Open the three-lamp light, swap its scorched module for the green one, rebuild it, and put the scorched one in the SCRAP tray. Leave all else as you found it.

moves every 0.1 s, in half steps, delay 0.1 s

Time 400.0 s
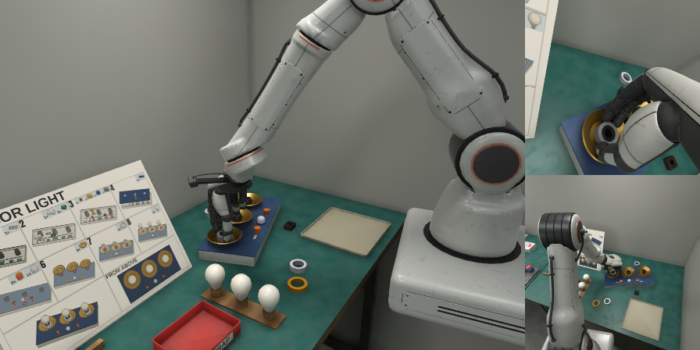C522 R471635485500600500463500593035t522535676i534590679m509593678r486557593l470555585e549488437

R502500501500522500500m500491497r500500496l501501496
R501500503500560500500t501518496i499492498r500500496l501501496
R503500503500588500500r500500496
R504500502500596500500r500501496l500501497
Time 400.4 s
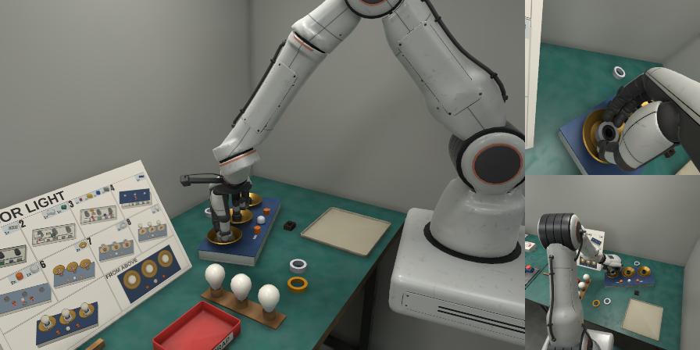C522 R471635485500600500484500599032t522538676i534590678m509592678r486556588l470556579e546491436

R504500500501600498500r500501496l500501497
R504500500499598497500
R504500500498598499500r499501497l500501497
R504500500498596499500
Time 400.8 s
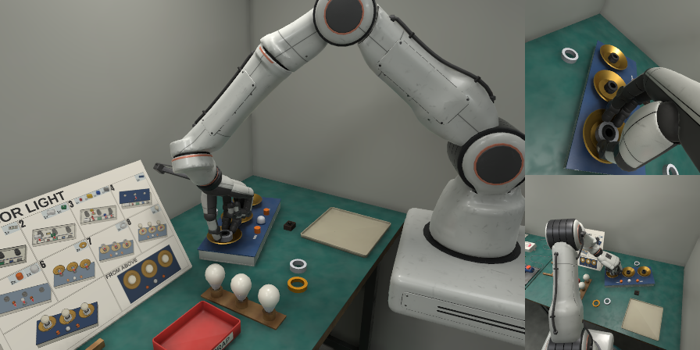C522 R471635486499600501555500583032t521538676i534590678m509593678r487557583l470557575e534502437

R504500500498596499500r499502498l500501498
R504500500498600499500
R505500498498600499500
R505500498497598501500r500502498l500501499
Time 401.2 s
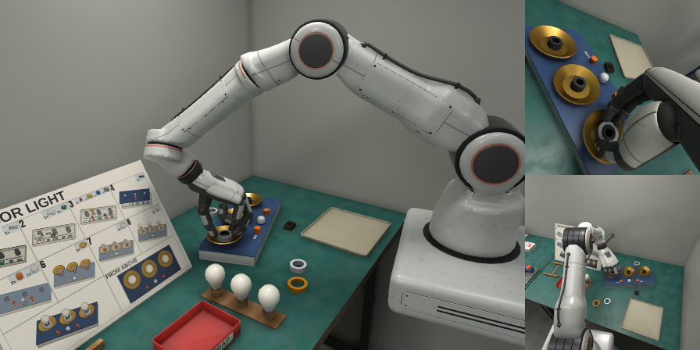C522 R472635486500600501597500524032t522538676i534590678m509593678r486559581l469559573e526517445

R503500497497598501500
R503500497497598501500
R503498497497598501500
R504498495497598503500
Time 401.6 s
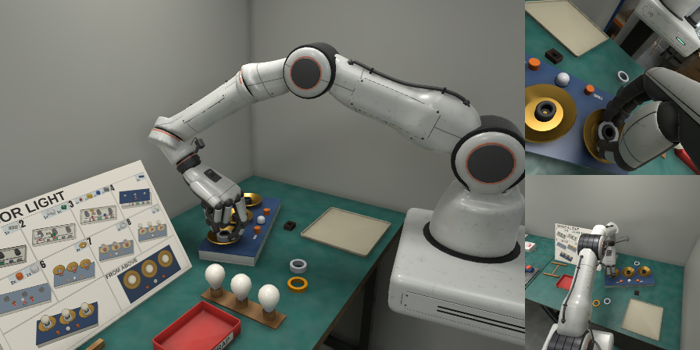C522 R473635486501600502588500452032t522538676i534590678m509593678r486560579l469560572e526526456

R503498497497576503500t501509498i499496499m500495499
R503498497497536503500t500501500i500501500m500501500
R502496496t500499500
R503492499t500499500i500502500m500502500
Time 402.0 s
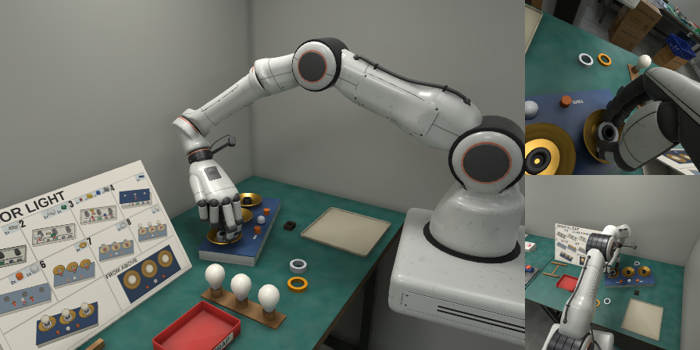C522 R473635485501600501551500414034t522537677i534590678m509593678r486560579l469560572e530524463

R502492501500476500500t500499499i500503500m500503500
R502494501500438500500t500499499i500503500m500503500
R500498500500412500500t500497500i500507500m500505500r500500504l501498504
R497500501500402500500i500506500r500498505l500498504
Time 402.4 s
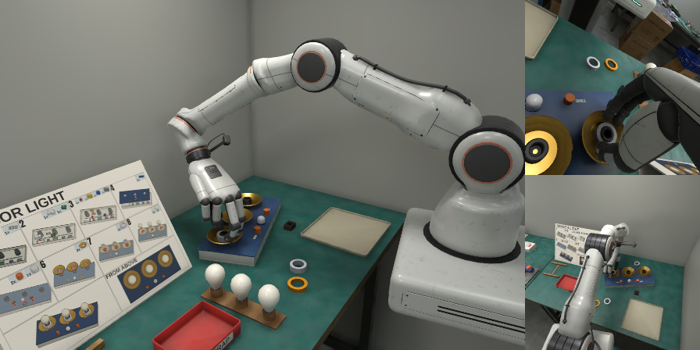C522 R473634485500600500568500427039t522535676i534594678m509596678r486560579l469560572e529525461

R497500501503402499500r500497510l501497508
R500498500503400499500l500499505
R500498500503400499500t499500500m500501500r500500505l500500504
R499498502503402499500i500501500r500500503l501500502
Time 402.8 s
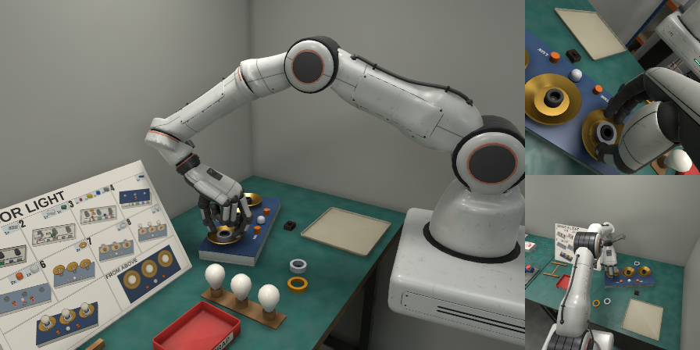C522 R472634486499600499600501492045t522533676i534599678m509599678r486557589l469556580e525521450

R499498502503402499500r500500503l501500502
R500498500504402500500l501500502
R500498500504402500500r500500502l500500502
R498498499502400501500t500499500l500499502
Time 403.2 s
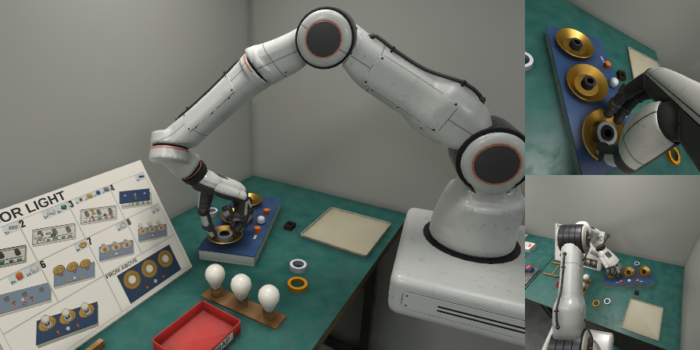C522 R472634486500600499579501562044t521534676i534599678m509599678r486557593l470556583e530508440

R498496499502402501500m500501501
R501496498502402501500l501499501
R501498498502402501500t500504500i500497500m500495500
R501498498502402501500
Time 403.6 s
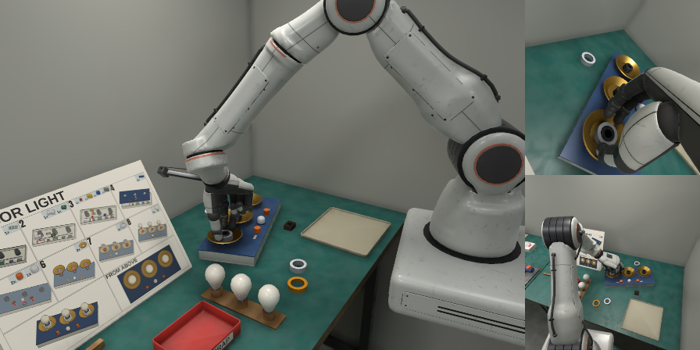C522 R471634486500600500515500599045t521533676i534599678m509600678r486557594l469555585e541495435

R502500496499424502500t500504500i500497500m500494499
R504504495499464502500t500499500i500496500m500495500
R503506497m500495500
Ri500496500m500501500
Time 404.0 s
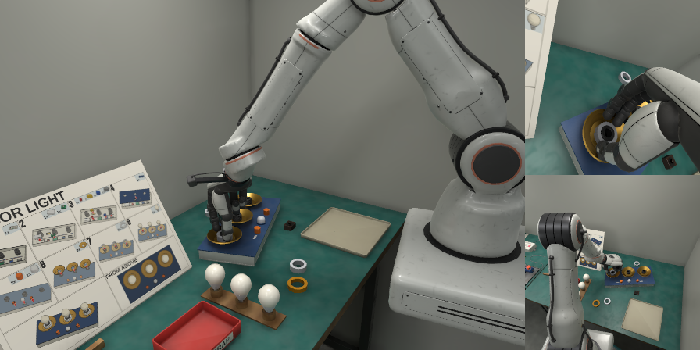C522 R471634485501600500463500593037t522536676i534595678m509593678r486557594l470555585e549488437

Ri500496500m500501500
hold
Ri500496500
R502500501500522500500t500504500i500499500m500498500l500500499
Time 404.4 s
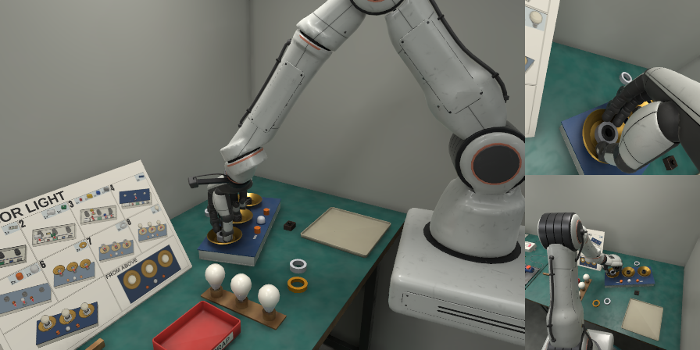C522 R471635485500600500463500593036t521535676i534591678m509594678r486557594l470555585e549488437

R501500503499562502500t501511498i499496499m500495498r500500496l500501497
R502500501500588500500t502518496i498494498m499492497l501500496
R503500499501598498500t502519496i499494498r500500496l501501496
R503500499499598497500t502519496i499492498m500492498r500500496l501501496
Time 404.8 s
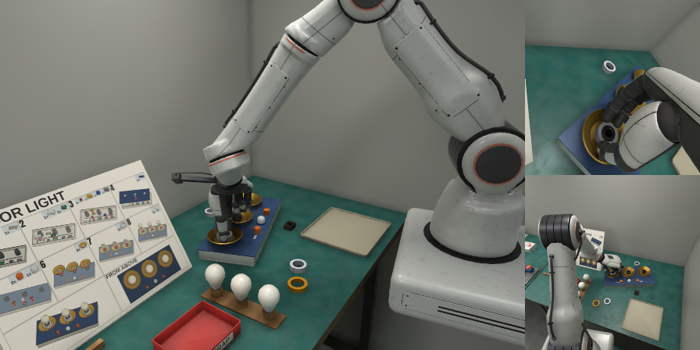C522 R471635485499600500502500600032t521537676i533589678m509592677r486557591l470556582e543493436

R504500502498598499500i499491498r500500496
R504502502498598499500m500491497r500501496l500501497
R504502500498598499500r500501496l500501497
R504502500498598499500
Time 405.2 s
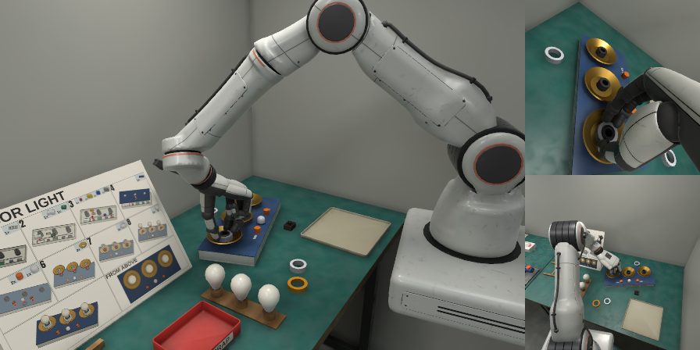C522 R472635486499600501569500572031t521538676i534589678m509592678r486557586l470557578e532506438

R504502500498598499500r499501496l500501497
R503502499498600499500t502515496i499492497m500492497l500501497
R504502500497598501500t501510498i499494498m500495499r499502498l500501498
R504500500497598501500t501505499i499497499m500497499r500501501l500500501
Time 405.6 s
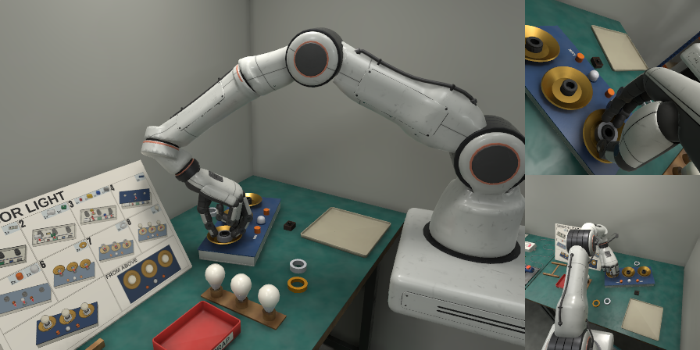C522 R472635486501600501600499506031t521539676i534589678m509592678r486559582l469559574e525521448

R504500500497596501500r500500503l501499503
R503500497497596501500r500499504l501498504
R503500497498598504500
R503500499498578504500t500503500i500499500m500499500r500500501l500500501
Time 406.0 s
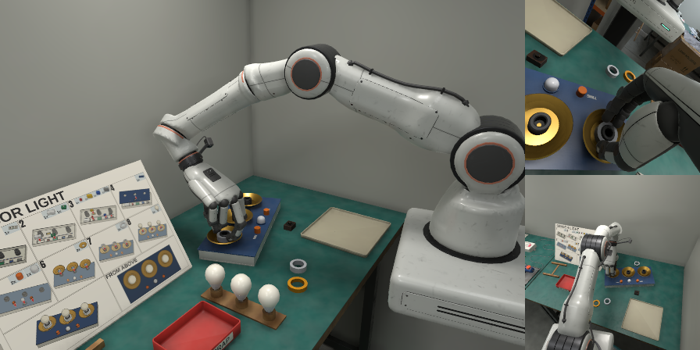C522 R473635485501600501578500437032t522537677i534590678m509591677r486559584l469558576e527527459

R504498500497538503500t500501500i500501500m500500501r500501498l500501498
R503496499t500499500m500501500
R503494499i500502500m500502500
R502492501500476500500t500499500i500503500m500503500r500500499
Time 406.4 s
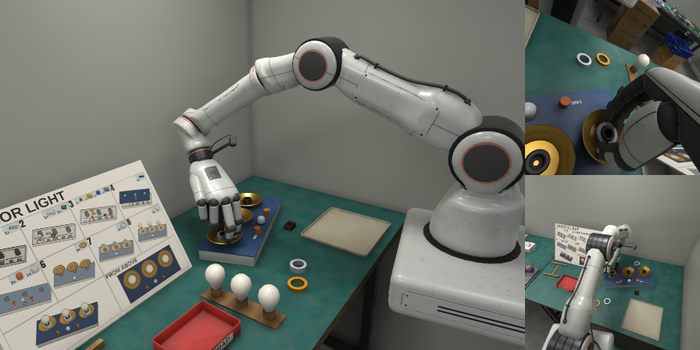C522 R473635485500600500551500414035t521535677i534590678m509592678r486559584l469558575e531524463

R501494503500438500500t500498500i500503500m500504500
R500498500500410500500t500496500i500508500m500506500r500499503l500499502
R500500500502404501500t500498500m500505500r500497505
R497498501503402499500r500497505l502497505
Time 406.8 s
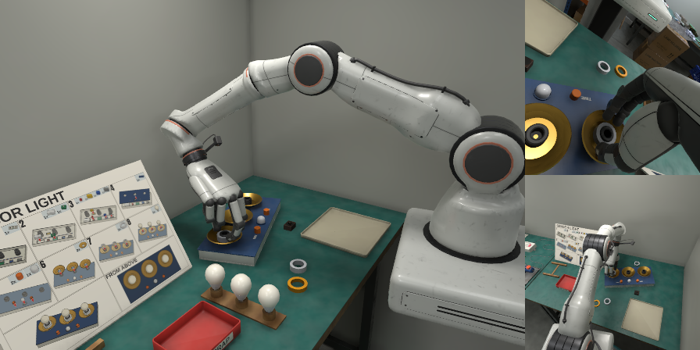C522 R473634486499600499586500448044t521532677i534597678m509598678r486558585l469557576e526525456

R499498502503400499500m500502500r500498504l502497505
R500500500503400499500i500501500r500500503
R500498500503402499500r500500503l500500503
R498498499503402499500
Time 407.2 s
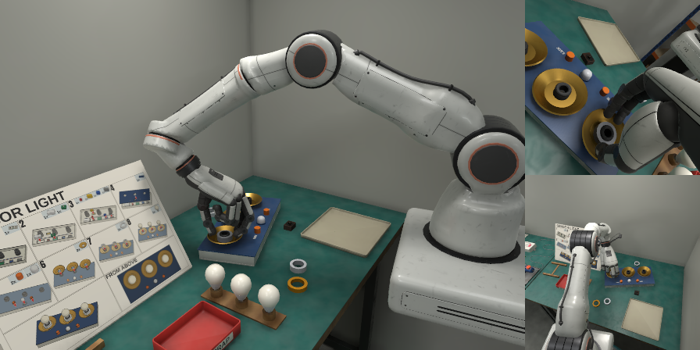C522 R472634486499600499599501511045t521533677i534599678m509599678r486556590l470554581e526519448

R498498499504402500500r500501502l500501502
R500498500504402500500r500501502l500501502
R500498500503402499500
R501498498502402501500
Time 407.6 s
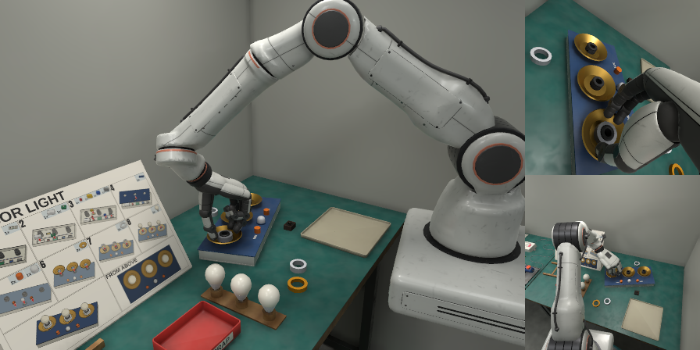C522 R472634486500600500566500576045t522534677i534599678m509600678r486557593l470555584e533504438

R499498497502402501500
R500498500502402501500t500505500i500496501m500496501
R501498498502402501500i500496500m500496500
R502500494499424502500t500505500i500495500m500495500
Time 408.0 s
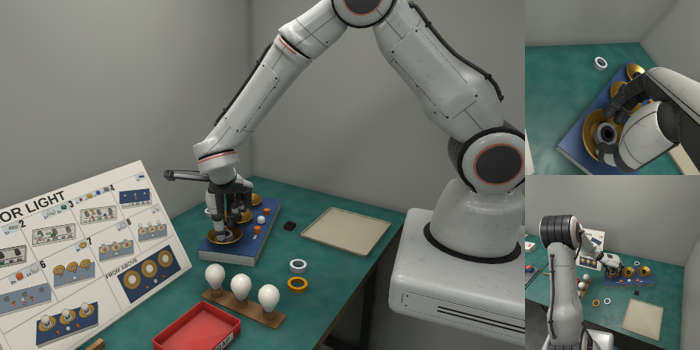C522 R471634486501600500496500600043t521534677i534598678m509599678r486557594l470556585e544492436

R504506495499466502500t500499500i500494500m500495500
R503506499m500495500
Ri500495500m500499500
Rt500508499i500498499m500498499r500500499l500500499
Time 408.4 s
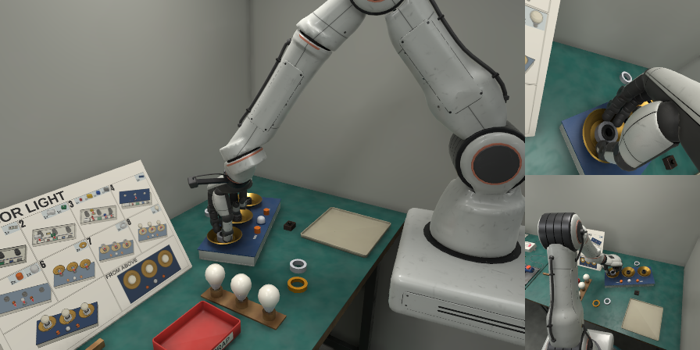C522 R471635485501600500463500593035t522536677i534592678m509593678r486557594l470556585e549488437

Rt501516497i499496498m500495498r500500496l501500496
Rt501521495i499493498m499492497
R502500501500520500500i499492498r500500496l501501496
R500500504500558500500t501519495i499491498m500491497r500500496l501501496
